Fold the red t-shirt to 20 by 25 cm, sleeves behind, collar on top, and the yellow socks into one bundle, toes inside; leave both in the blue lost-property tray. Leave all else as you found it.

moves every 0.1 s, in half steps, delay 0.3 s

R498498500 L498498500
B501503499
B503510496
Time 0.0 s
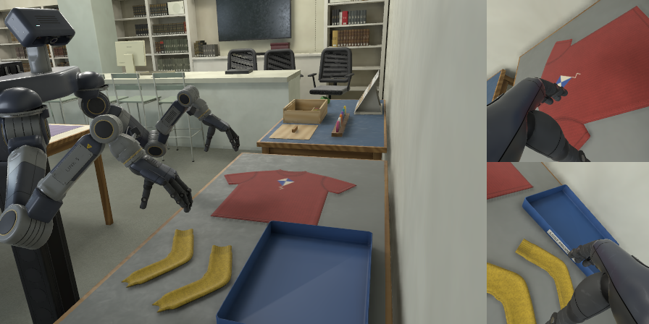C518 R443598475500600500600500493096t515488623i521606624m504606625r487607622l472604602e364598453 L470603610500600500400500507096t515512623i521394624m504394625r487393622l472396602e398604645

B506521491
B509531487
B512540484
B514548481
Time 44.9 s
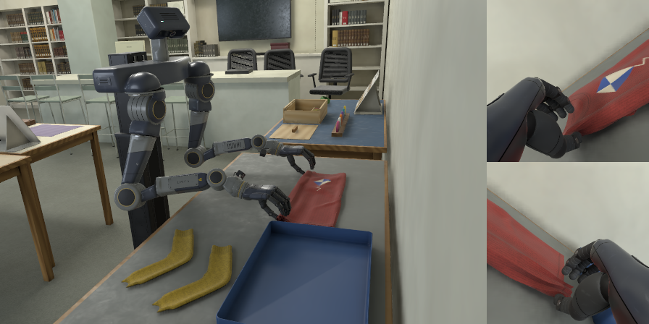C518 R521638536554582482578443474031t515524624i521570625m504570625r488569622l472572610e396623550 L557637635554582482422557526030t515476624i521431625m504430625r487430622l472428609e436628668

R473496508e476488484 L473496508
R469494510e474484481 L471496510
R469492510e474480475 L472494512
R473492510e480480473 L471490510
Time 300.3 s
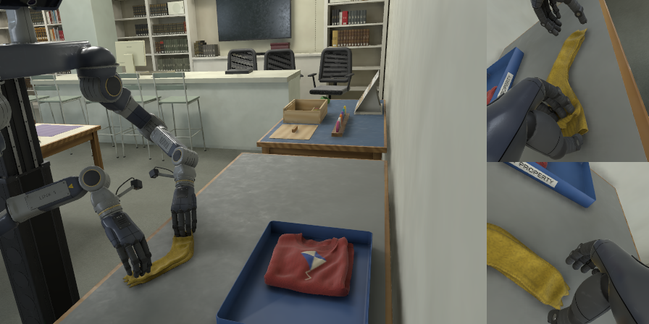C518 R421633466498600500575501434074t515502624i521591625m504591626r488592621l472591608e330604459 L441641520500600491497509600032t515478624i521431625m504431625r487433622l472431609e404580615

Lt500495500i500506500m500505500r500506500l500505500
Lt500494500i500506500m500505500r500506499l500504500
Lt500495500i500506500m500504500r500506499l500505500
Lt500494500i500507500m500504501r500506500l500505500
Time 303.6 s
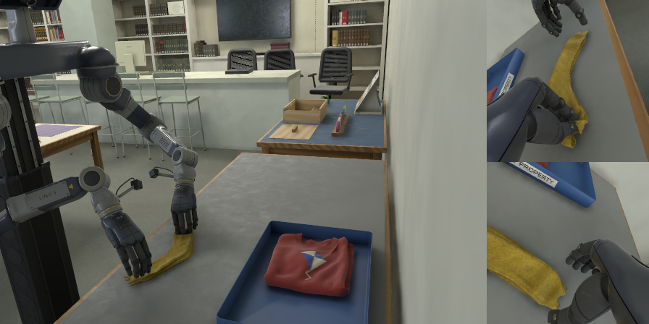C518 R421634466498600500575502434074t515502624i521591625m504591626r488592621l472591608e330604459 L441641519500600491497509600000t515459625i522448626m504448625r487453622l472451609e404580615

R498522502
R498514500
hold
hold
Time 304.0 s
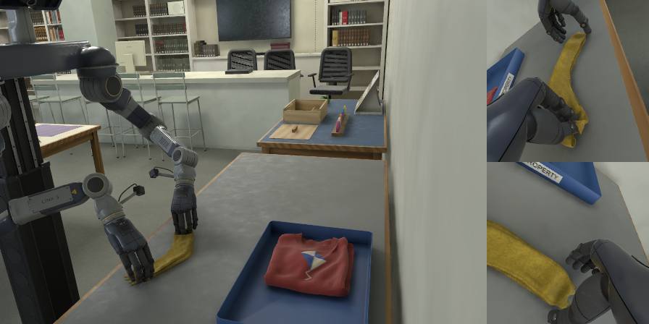C518 R422639467499600501575501433074t515502624i521591625m504591626r488592621l472591608e329603458 L441641519500600491497509600000t515459625i522448626m504448625r487453622l472451609e404580615

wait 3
R500502500
R500506500
R498506500
R498506500
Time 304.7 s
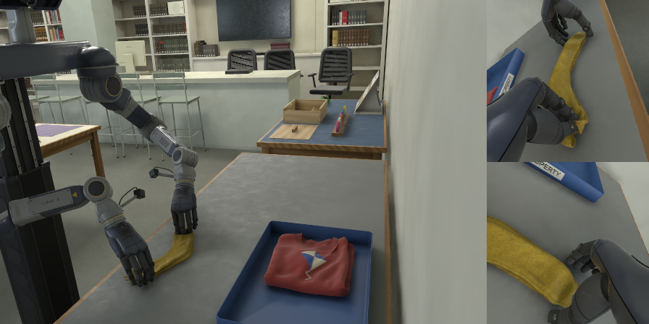C518 R422641467499600501575501433074t515502624i521591625m504591626r488592621l472591608e329603458 L441641519500600491497509600000t515459625i522448626m504448625r487453622l472451609e404580615

R498506500
R498506500
hold
Rm500501500
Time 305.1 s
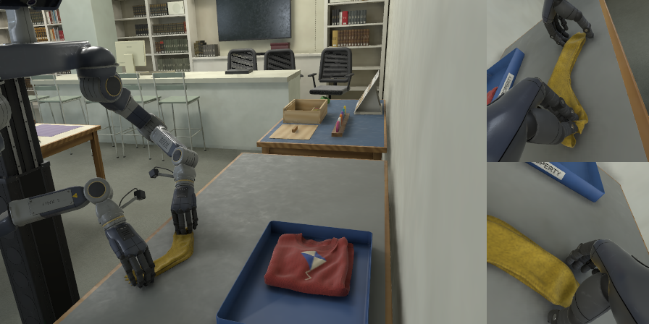C518 R422642467500600501575501433074t515502624i521591625m504591625r488592621l472591608e329603458 L441641520500600491497509600000t515459625i522448626m504448625r487453622l472451609e404580615

hold
Rt500502500i500498500m501499500r500499500l500501500
Rt500506500i500494500m500495501r500495500l500491501
Ri500494500l500491501
Rt500506500i500494500m500495501r500495500
Rt500505500i500494500m500495500r500495500l500495500
Rt500505500i500494500r500495500l500495500
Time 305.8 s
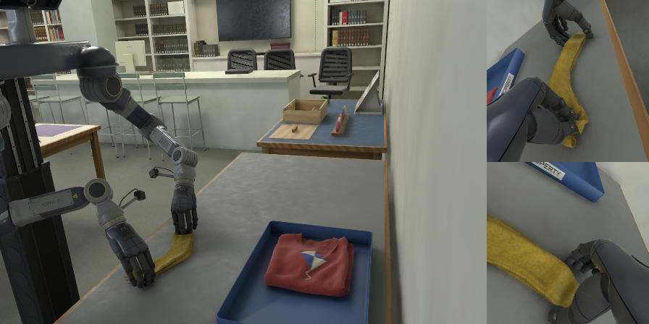C518 R422642467500600500574500433073t515503624i521590625m504591624r488591621l472591608e329603458 L441641519500600491497509600000t515459625i522448626m504448625r487453622l472451609e404580615

Rt500505500i500494500m501500500r500495500l500495500
Rt500504500i500495500r500495500l500495500
Rt500504500i500495500r500495500l500495500
R496506501t500504500i500495500r500495500l500495500
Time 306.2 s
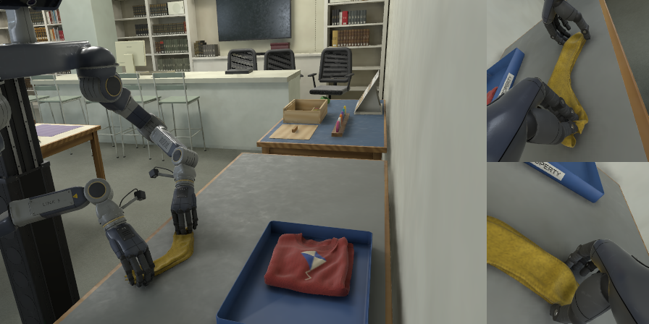C518 R422642467500600500574500433059t515511624i521582625m504588625r488584621l472579609e329603458 L441641519500600491497509600000t515459625i522448626m504448625r487453622l472451609e404580615

Rt500504500r500495500l500495500
Rt500504500i500495500r500495500l500495500
Rt500504500r500495500l500495500
Rt500504500i500495500r500495500l500495500
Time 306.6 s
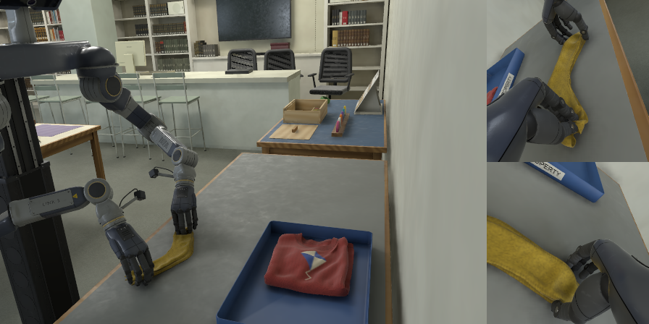C518 R422642467500600501574500433054t515515624i521579625m504588625r488578621l472573609e329603458 L441641519500600491497509600000t515459625i522448626m504448625r487453622l472451609e404580615

Rt500504500r500495500l500495500
Rt500504500i500501500r500495500l500495500
Rt500504500i500501500r500495500l500495500
Rt500504500r500495500l500495500
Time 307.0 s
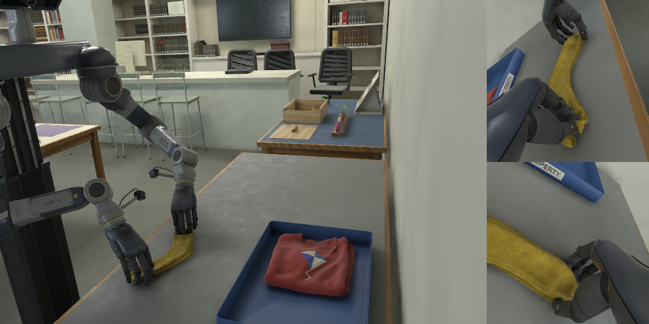C518 R422642467500600501574500433050t515519624i521577625m505589625r488572621l472567609e329603458 L441641519500600491497509600000t515459625i522448626m504448625r487453622l472451609e404580615

Rt500505500r500495500l501495500
Rr500495500l501495500
Rt500505500r500495500l500495500
R498506500t500506499r500495500l500495500
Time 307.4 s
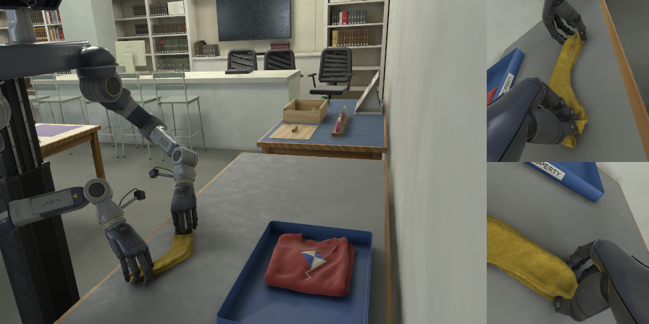C518 R422642467500600501574500433048t515521624i521578625m505589625r488566621l472562609e329603458 L441641520500600491497509600000t515459625i522448626m504448625r487453622l472451609e404580615

Rr500495500l500495500
Rt500506499r500495500l500495500
Rr500495500l500496500
Rr500495500
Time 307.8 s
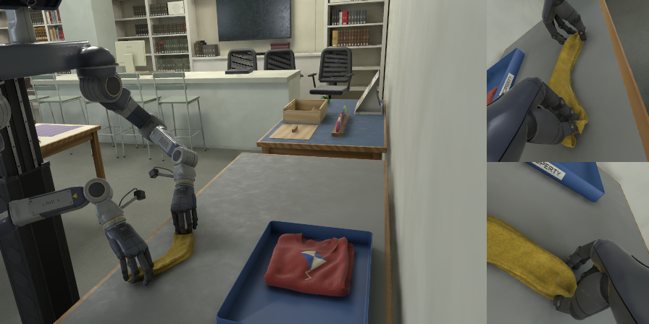C518 R422642467500600501574501433046t515524625i521578625m505590625r488559622l472555609e329603458 L441641520500600491497509600000t515459625i522448626m504448625r487453622l472451609e404580615

Rt500502500r500495500
Rt500502500r500495500
Rt500503500r500495500
hold
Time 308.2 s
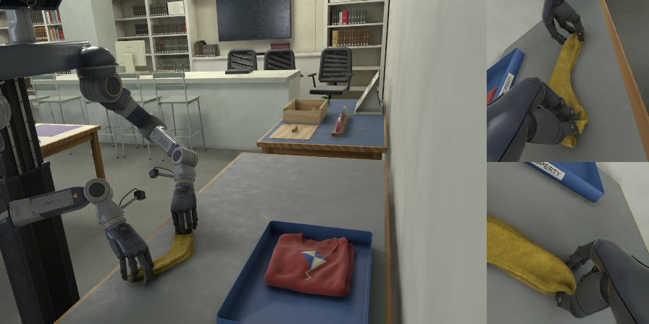C518 R422642467500600501574500433040t515529624i521578625m505589625r488554622l472550609e329603458 L441641520500600491497509600000t515459625i522448626m504448625r487453622l472451609e404580615

Rt500503500
hold
Rt500503500
Rt500503500
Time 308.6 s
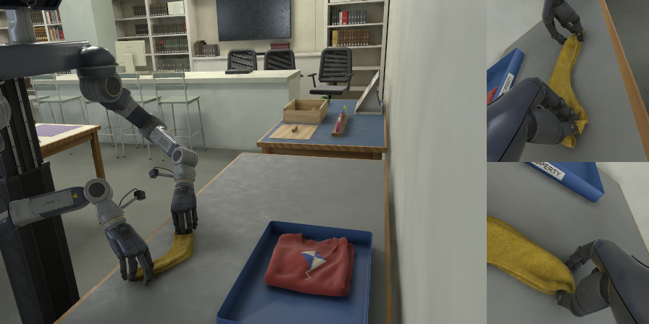C518 R422642467500600501574500433038t515531624i521578625m505589625r488548622l472549609e329603458 L441641520500600491497509600000t515459625i522448626m504448625r487453622l472451609e404580615

Rt500504500
hold
Rt500505500
Rt500505500
R498506498t500506499
Rt500507499m499500500
hold
R499504496
Rt500505499
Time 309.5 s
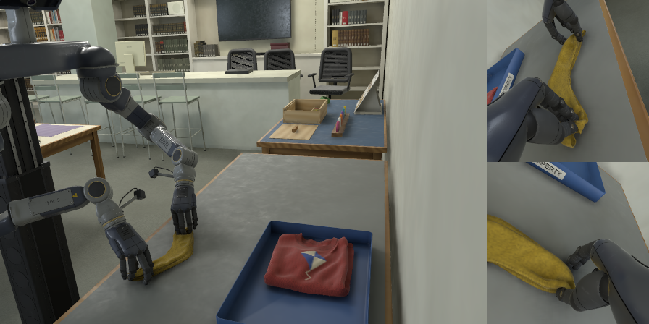C518 R422642468500600501575501433034t515535625i521578625m505589625r488547622l472549609e329603458 L441641520500600491497509600000t515459625i522448626m504448625r487453622l472451609e404580615

Rt500505500
R498506498t500505500
Rt500505500
hold
